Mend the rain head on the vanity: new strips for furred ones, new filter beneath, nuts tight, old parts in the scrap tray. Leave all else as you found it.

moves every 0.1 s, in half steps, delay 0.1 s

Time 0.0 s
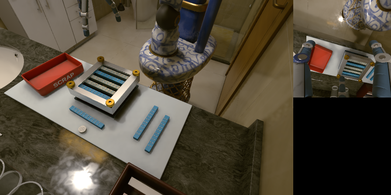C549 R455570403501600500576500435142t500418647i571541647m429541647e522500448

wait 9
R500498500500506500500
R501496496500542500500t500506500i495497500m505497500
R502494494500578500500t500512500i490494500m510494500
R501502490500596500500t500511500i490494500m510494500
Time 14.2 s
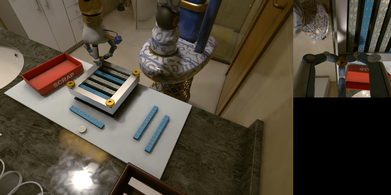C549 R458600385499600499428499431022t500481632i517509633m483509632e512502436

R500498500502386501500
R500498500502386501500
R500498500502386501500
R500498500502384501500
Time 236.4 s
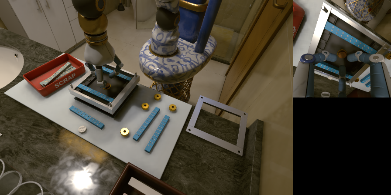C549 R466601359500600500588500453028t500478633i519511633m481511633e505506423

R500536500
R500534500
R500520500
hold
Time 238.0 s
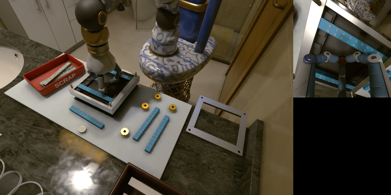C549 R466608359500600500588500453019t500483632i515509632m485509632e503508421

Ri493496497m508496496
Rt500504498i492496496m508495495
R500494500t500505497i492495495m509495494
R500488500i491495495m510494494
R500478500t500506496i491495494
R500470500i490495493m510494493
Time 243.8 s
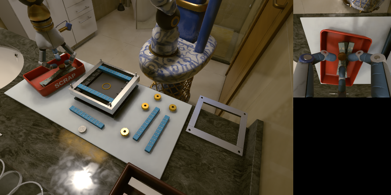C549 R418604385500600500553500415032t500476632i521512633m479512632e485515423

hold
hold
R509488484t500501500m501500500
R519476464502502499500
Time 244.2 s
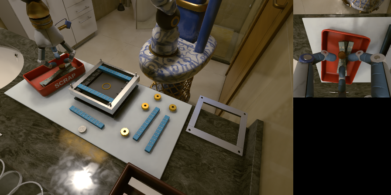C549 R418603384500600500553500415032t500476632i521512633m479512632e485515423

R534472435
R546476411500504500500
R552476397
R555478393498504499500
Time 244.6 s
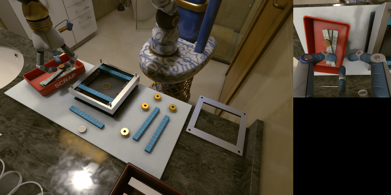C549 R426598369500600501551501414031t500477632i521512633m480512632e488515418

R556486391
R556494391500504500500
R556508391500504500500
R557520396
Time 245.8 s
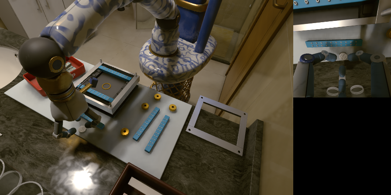C549 R452612320500600501546501411031t500477632i521512633m480512632e491536389

hold
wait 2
R501502498500502500500
R502506499
R502516501
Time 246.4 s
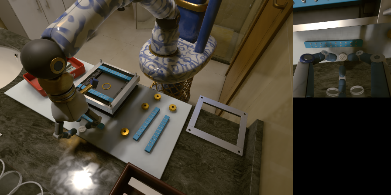C549 R452612320500600500545500411031t500477632i521512633m480512632e491536389

R500524500
R500520500
R500508500
hold
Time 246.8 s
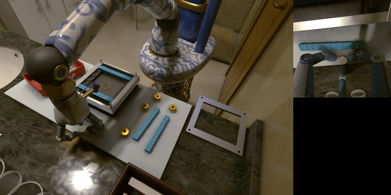C549 R452616319500600501545500411031t500477632i521512633m480512632e491536388

hold
Rt500502500i498499500m502498500
Rt500505500i496498500m504497500
Ri496498500
Rt500504500i496498500m504498500
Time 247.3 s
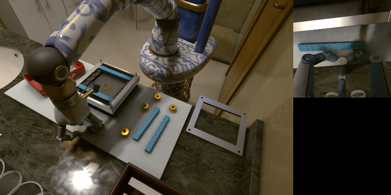C549 R452616320500600500545500411024t500481632i518510633m483510632e491536388

Rt500503500i496497500m504498500
Rt500503500i496497500m504498500
Rt500499499i499499499m501500499
Rt500502497i495498496m505497496
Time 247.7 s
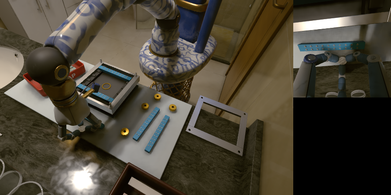C549 R452616320500600500545500411019t500483633i516509633m485509633e491536388

Rt500502498
Rt500503499i495498498m504497498
hold
Rt500504499i496497498m505497498
Rt500504498i495496497m506497497
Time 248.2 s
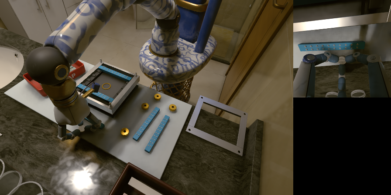C549 R452616320500600500545500411018t500483632i514509632m485508632e491536389

R500498500t500505497i494496496m507496496
R500478500500498500500
R503454505499494502500t500506497i492496495m508495495
R509430526499482502500
R518422551500468500500t500507496i491495494m509495493
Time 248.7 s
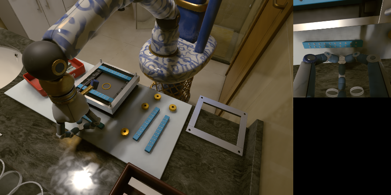C549 R452611320500600500547500412018t500483632i515508632m486508632e491535390

R526442581500460500500i490494494m510494493
R533472600500458500500t500508495i490494493m511494492
R537490605500458500500e540428583
R534496600502462501500t500509494i488493492m512493491
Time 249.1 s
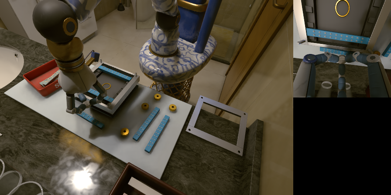C549 R457600335499600499568500427018t500483632i515508632m486508632e497518404

R530500586502466499500
R524500574502472499500
R519502556502478499500
R513502539502484501500
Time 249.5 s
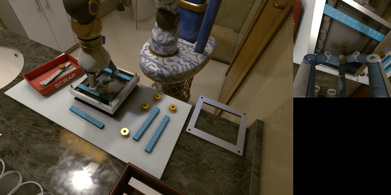C549 R464600354499600499584500446017t500483632i515508632m486508632e504508419

R506502521
R502500507
hold
hold
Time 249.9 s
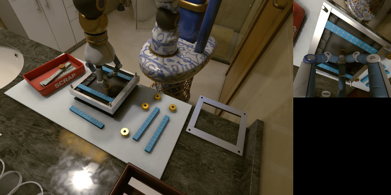C549 R466600359499600499588500453017t500483632i515508632m486508632e506506423

R500502500501500498500t500512492i485491488m515490488
R501504498t500514490i482489485m518489485
R501512498501500498500t500515490m519488484
R502520501t500515489i481489484
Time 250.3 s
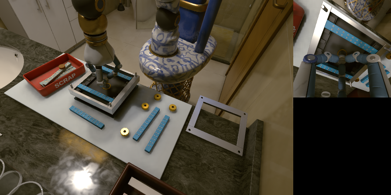C549 R466600359500600500588500453017t500483632i515508632m486508632e506506423

R500524500t500516489m520488483
R500524500t500516488i480488483m520487482
R500520500
R500516500t500517487i479488481m521487480
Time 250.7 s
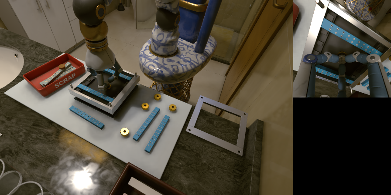C549 R466606359501600500588499453017t500483633i515508632m486508632e504507421

R500514500
R500512500t500518486i478487480m522486479
R500514500
R500512500i477486479m523485478
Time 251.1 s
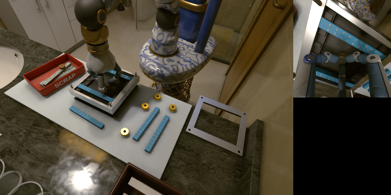C549 R466607359500600500588500453018t500483632i515508632m486508632e504508420

R500506500
R500502500m524486478
hold
R500502500
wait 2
Rt500510493i487492490m514492490
Rt500500499i499500500m501500500
Rt500499500i501500500m499500500
Rt500498500i502501500m498501500
Rt500497500
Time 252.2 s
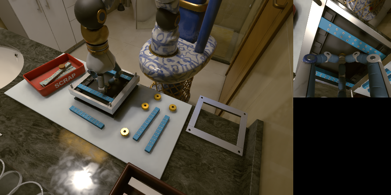C549 R466607359500600500588500453018t500482632i515508632m485508632e504508420

Rt500497500i503502500m497502500
Rt500494500i505503500m494504500
hold
hold
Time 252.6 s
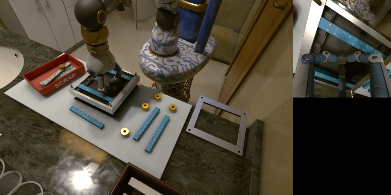C549 R466607359501600500588500453026t500478632i518510632m482510632e504508420

hold
R500492500i502501501
R500478500m498501501
R500464500
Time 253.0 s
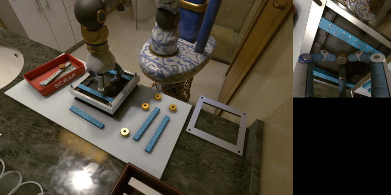C549 R466606359501600500588499453033t500475632i521512633m479512632e505507421

R500456500
R500464500
R500482500
hold
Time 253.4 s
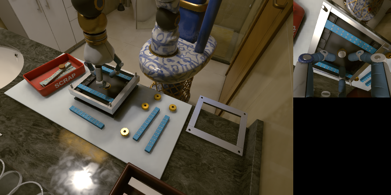C549 R466599359500600500588500453034t500475632i522512633m478513633e506506423

hold
R500474500t500499501i501501500
R500452500
R500462500
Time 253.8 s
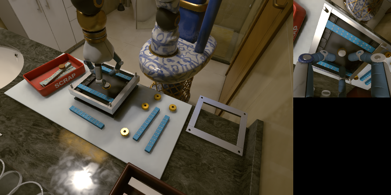C549 R466596359501600500588499453035t500475632i522512633m478513633e506506424

R500488500
hold
hold
Rm499500500
Rt500494505i506503505m494504505
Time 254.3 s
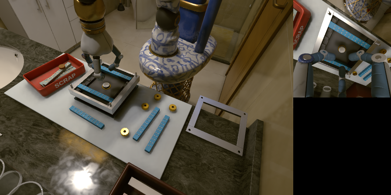C549 R466592359501600500588499453036t500474633i523513633m478513633e507505425

Rt500477514i520512514m479512514
Rt500461514i533519514m467519514
Rt500454507i537521508m463521508
Rt500467500i529517500m470517500
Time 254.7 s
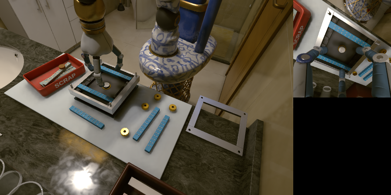C549 R466592359501600500588499453096t500443648i548528648m452528648e507505425

Rm483510498
hold
hold
R511492491t500505500i498499500m502499500
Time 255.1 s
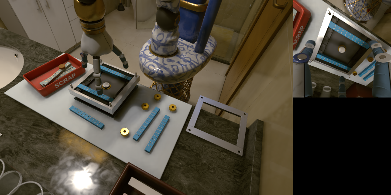C549 R466592359501600500588499453142t500418647i570541647m429541647e507505425

R523486480t500512500i493496500m508495500
R531490472t500512500i490494500m510494500
R537498467t500509499i490494499m509495499
R540500466t500506500i491494500m509495500
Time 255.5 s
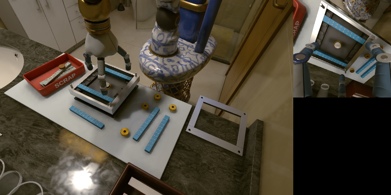C549 R471590354500600500588500453125t500430647i561536647m438536647e508506424

R540500466500502500500t500505500i490494500m510494500
R538502465t500505500i489494500m510494500
R538502463t500506500i490494500m510494500
R540502466t500507500i490494500m510494500
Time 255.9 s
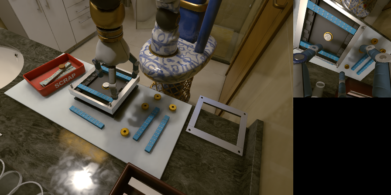C549 R479590347500600500588500452102t500438647i549528647m450529647e509507420

R540500466t500508500i490494500m510494500
R540500466t500508500i490494500m510494500
R538502465500502500500t500508500i490494500m510494500
R540502466t500508500i489494500m511494500
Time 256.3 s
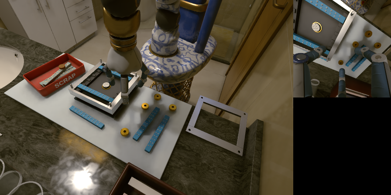C549 R488590339500600501587500451074t500449647i536520647m463521647e510509414

R540502466t500510500i489494500m511494500
R538502465t500512500i489494500m511494500
R538502465t500512500i491495500m510494500
R538506465t500513500i495497500m505497500
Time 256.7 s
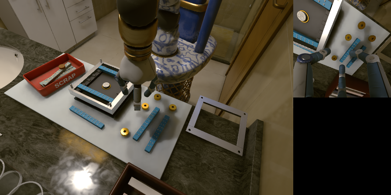C549 R496591331500600501587501451046t500462647i523513647m476514647e511511409

R536514469498502499500t500513500i497498500m504498500
R525528478t500502499i497498499m503498499
R514542488t500504498i492496497m508495497
R506550495t500505500i499500500m501500500
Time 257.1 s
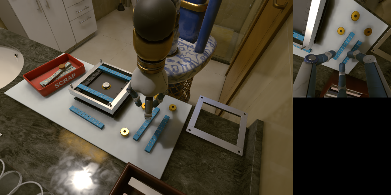C549 R502595326500600500587500450034t500471647i520511646m480511646e512513405

R501550498t500505499i498499499m502499499
R499546502500500500500t500506499i495497498m505497498
R500540500t500499501i502501501m498501501
R500524500t500500501i504502502
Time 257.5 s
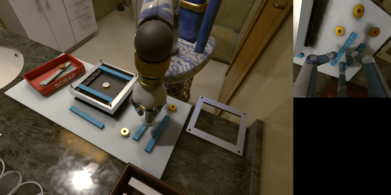C549 R502607326500600500587500450022t500478646i515509645m485509645e511516402

hold
hold
hold
R504500501500506500500
R506504500500512500500
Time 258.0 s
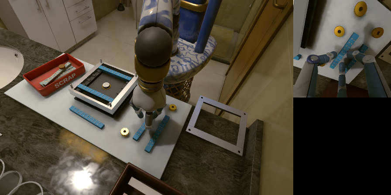C549 R502608326500600500587500450029t500477646i519511647m481511647e511516401

R504512499500510500500
R502520501
R500522500
R500520500
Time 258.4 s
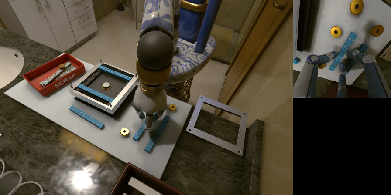C549 R503611326500600500584500445029t500477646i519511647m481511647e511517400

R500514500
hold
hold
hold
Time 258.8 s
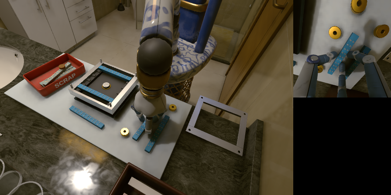C549 R503613326500600500584500445029t500477646i519511647m481511647e511517400

Rt500505500i495497500m504497500
hold
Rt500505500i495497500m505497500
Rt500499500i495497500m501500500
Ri494496499
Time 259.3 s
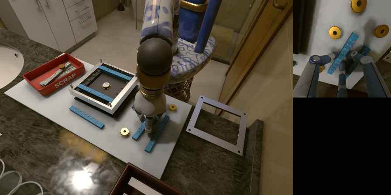C549 R503613326500600500584500445022t500480647i516510648m484510647e511517400

Rt500500499i494496499m499500499
Rt500506498i497497498m505497498
Rt500508497i496497497m507496497
hold
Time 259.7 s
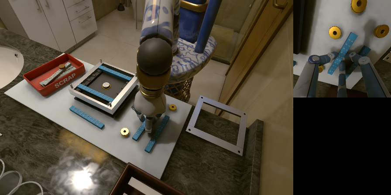C549 R503613326500600500584500445018t500480647i512508647m486509646e511517400

Rt500506498i497496497m503496498
Rm501496499
Ri498495498
hold
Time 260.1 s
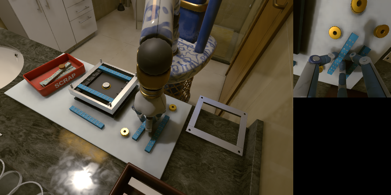C549 R503613326500600500584500445017t500480647i511508646m488508645e511517400

R500498500i496496498m503497498
R500494500
R500488500
R500480500
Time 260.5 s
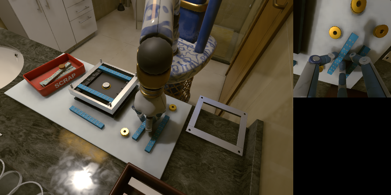C549 R503613326500600500584500445016t500480647i511508646m488508645e511517400

R498468501499508498500
R494454505499520498500
R482438511497538497500
R469418520495558494500
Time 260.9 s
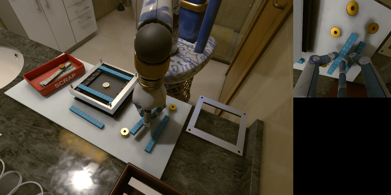C549 R503605327501600499578499437016t500480647i511508646m488508645e512515402

R446420534493574494500
R425442546493580494500
R410470556493580496500
R402488562492580498500
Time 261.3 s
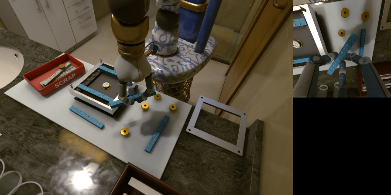C549 R487590336502600492527492404016t500480647i511508646m488508645e512508415

R404498563492580498500
R407500560494576500500
R417506552496568501500
R433516542495558503500
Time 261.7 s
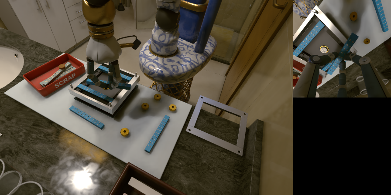C549 R468590348497599487472486405016t500480647i511508646m488508645e511505423

R454526528497542503500
R479532513498522501500
R495528503
hold
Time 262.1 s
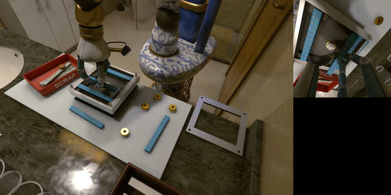C549 R462596352494599486453484413016t500480647i511508646m488508645e510505423

hold
hold
R504502499501498502500
R507506498503496503500
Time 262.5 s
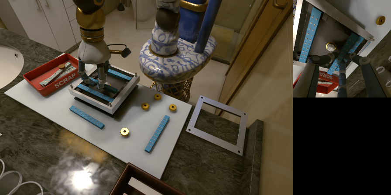C549 R462597352493599486454484413016t500480647i511508646m488508645e510505423

R506512500
R502516501
R500518500
R500516500
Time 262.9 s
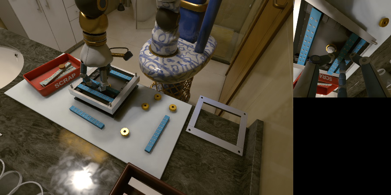C549 R462600352492599487455485412016t500480647i511508646m488508645e510506421

R500510500
R500502500
hold
hold
R499500502t500503499i498498499m501498499
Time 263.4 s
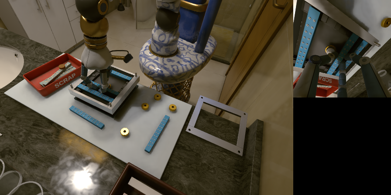C549 R463601352492599487455485412016t500480647i511508646m488508645e510506421

R501500502t500501500i499500500m501500500
R503500505t500499500i501500500m499500500
Rt500498500i502500500m498501500
Rt500497500i503500500m497501500
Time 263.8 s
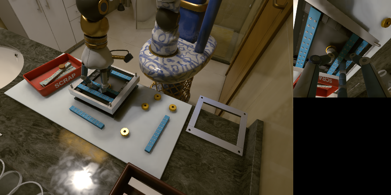C549 R463601352492599487455485412018t500479647i511510646m487510645e510506422

R501498502t500497500i503500500m497501500
R501496502t500496500i505501500m496501500
R501494502t500498500i505501500m496501500
R500490500t500500499i505501500m498500500
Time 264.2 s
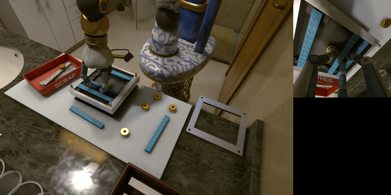C549 R463601353492599487455485412024t500476647i513511646m485511645e510506422

R500484500t500501500i502500500
R500480500i503501500m499500500
R500480500m498500501
R500488500i503500500
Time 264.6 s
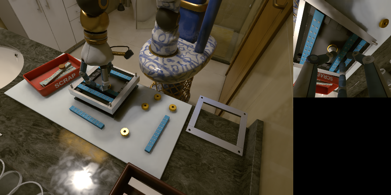C549 R463598353493599487455485412028t500476647i517512646m483511645e511505423

R500496500m498500501
hold
hold
R495492494500456500500t500502499i499499500m501499500
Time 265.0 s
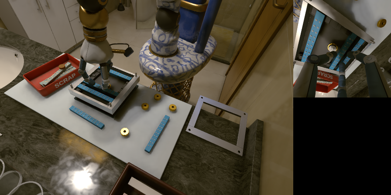C549 R463596353492599487455485412031t500476647i520512646m480511646e511505423

R489486486500410500500t500506498i495497498m506497498
R484490478501392498500t500502500i499500500m501500500
R485498473502390499500t500499501i501500501m499501501e462520468
R485502468502390501500e461526463
